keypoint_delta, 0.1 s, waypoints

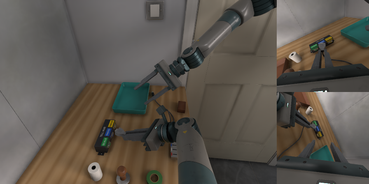R -5 425 557, -80 57 -15, -54 -60 60, 69. L -73 528 420, -80 48 35, 46 14 87, 12. Camera 587, -3 59 81, 100 5 0

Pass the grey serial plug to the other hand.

R497505510500501501500500501 L501520504487515445509523461
